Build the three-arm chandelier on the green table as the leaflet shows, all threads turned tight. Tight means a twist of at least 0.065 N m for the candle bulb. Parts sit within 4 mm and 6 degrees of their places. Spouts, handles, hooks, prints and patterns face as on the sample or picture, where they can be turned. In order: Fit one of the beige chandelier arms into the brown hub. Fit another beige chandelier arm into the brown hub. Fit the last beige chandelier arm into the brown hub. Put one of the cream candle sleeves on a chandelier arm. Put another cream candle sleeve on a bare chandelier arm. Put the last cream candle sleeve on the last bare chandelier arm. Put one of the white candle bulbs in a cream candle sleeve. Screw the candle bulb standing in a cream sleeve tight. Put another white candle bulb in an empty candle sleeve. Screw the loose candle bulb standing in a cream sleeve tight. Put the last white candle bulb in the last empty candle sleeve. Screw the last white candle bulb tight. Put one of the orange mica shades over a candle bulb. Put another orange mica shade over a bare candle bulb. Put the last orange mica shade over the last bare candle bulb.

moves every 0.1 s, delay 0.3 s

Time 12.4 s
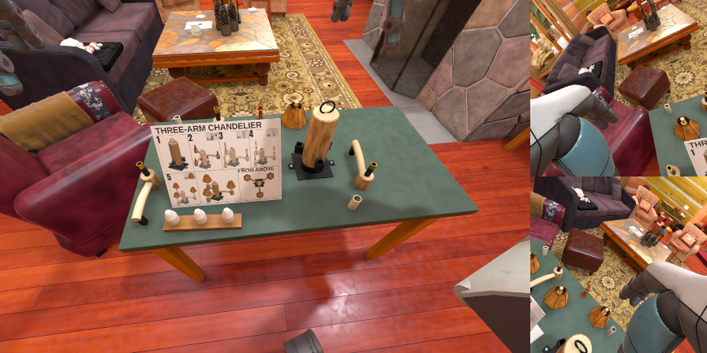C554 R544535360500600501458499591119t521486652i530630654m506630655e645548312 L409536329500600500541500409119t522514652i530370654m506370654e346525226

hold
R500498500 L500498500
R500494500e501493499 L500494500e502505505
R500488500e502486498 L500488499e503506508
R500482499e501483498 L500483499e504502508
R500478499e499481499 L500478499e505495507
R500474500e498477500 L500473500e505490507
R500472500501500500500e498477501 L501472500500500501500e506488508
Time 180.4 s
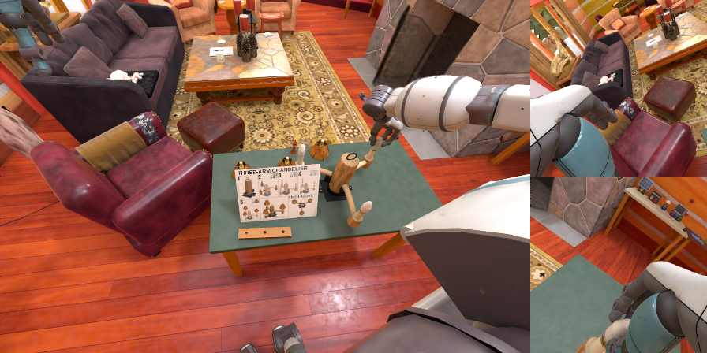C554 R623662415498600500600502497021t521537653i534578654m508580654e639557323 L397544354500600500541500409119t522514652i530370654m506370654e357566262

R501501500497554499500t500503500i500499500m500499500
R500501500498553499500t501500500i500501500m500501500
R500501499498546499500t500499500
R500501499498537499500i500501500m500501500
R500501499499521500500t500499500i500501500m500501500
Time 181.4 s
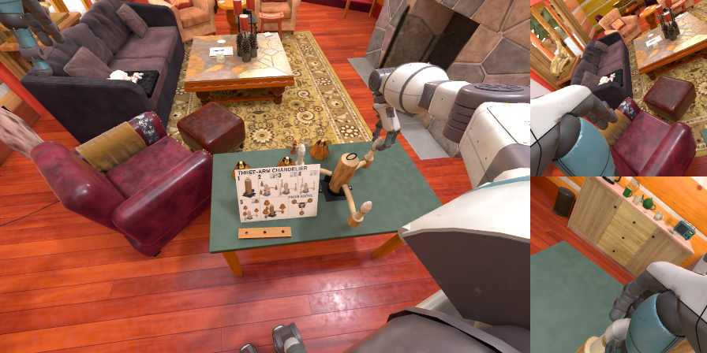C554 R624662416499600498519498402030t521533653i534583655m509584654e615570340 L397544354500600500541500409119t522514652i530370654m506370654e357566262

R500499500501459501500i500501500m500501500
R500499500501451501500t500499500
R499499500501447501500
R499500499501446501500
R499500499501446502500
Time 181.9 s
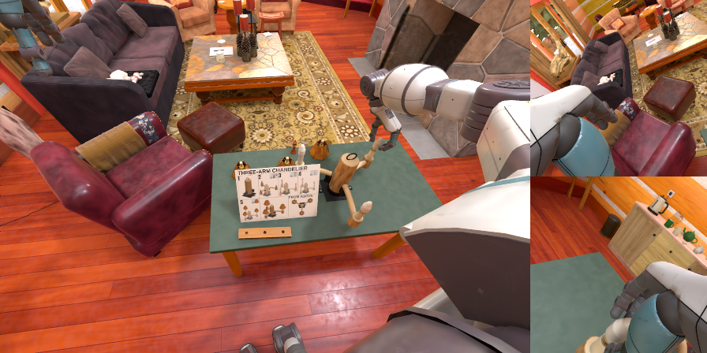C554 R624662415499600498562499422035t521531653i534586655m509586654e621567337 L397544354500600500541500409119t522514652i530370654m506370654e357566262

R499500499502447502500
R500500499502447502500
R500499498502447502500
R501499498502446502500
R501499499502446502500
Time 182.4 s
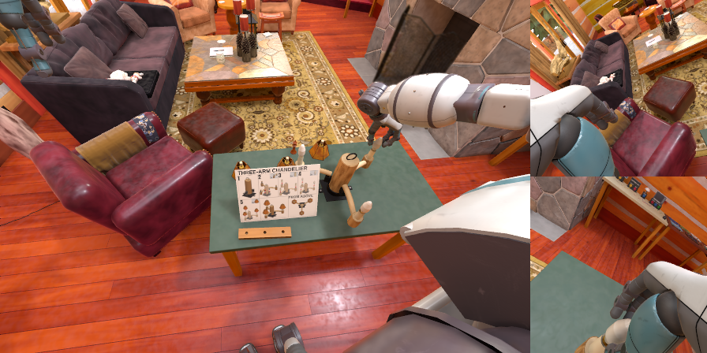C554 R623662415500600498598501520035t521530653i534586655m509586654e642555320 L397544354500600500541500409119t522514652i530370654m506370654e357566262

R501500499502448503500
R501499499502450503500t500501500i500498500m501499500
R502499499501457503500t500504500i500494500m501496500
R503499500501465503500m500496500
R503499501502477502500t500504500i500494500m500495500
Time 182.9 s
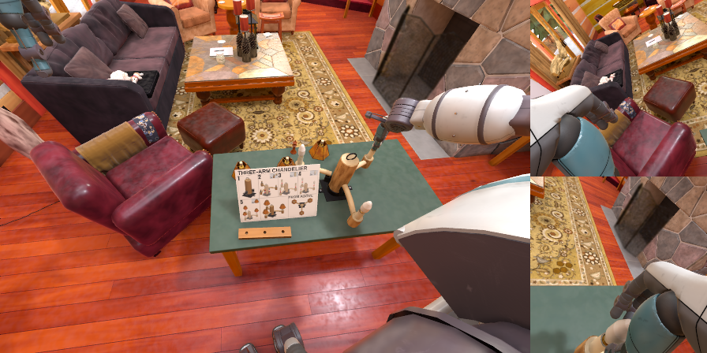C554 R622662414499600499538502593035t521530653i534585655m509586654e655546303 L397544355500600500541500409119t522514652i530370654m506370654e357566262

R502499502501490502500t500503500m500501500
Rt500503500i500499499
Rt500499500i500498499m499500500
R500500500t501502499i500497499m500497499
R500500500500508500500t501504499i500496499m500496499
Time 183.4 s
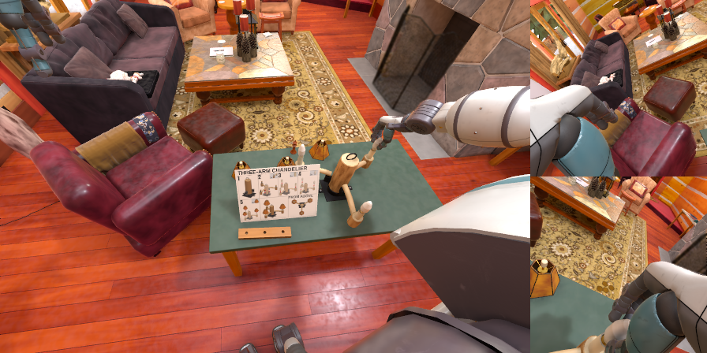C554 R622662413498600499502501600026t521535653i534579655m509583654e657543300 L397544354500600500541500409119t522514652i530370654m506370654e357566262

R500500500500520499500
R499500501500531499500m500498500
R499500502500539499500t500505499i499496500m500498500
R499500502499545499500t501507499m500497500
R500501501499550498500t501508498i499496499m500497499e481514529
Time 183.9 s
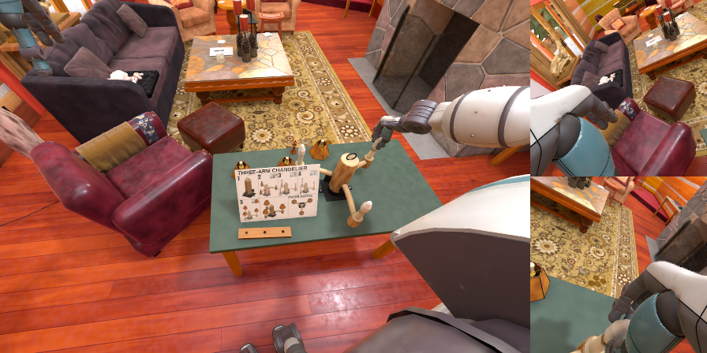C554 R622662414497600499528501596023t521535653i534577654m509581654e656545301 L397544355500600500541500409119t522514652i530370654m506370654e357566262

R500501501498553498500t501509498i499495498
R500500502498557497500t501509498i499494498m500496498
R499501502498556497500
R500501501498554498500t501511498m500495499
R500501500497554498500e463518536
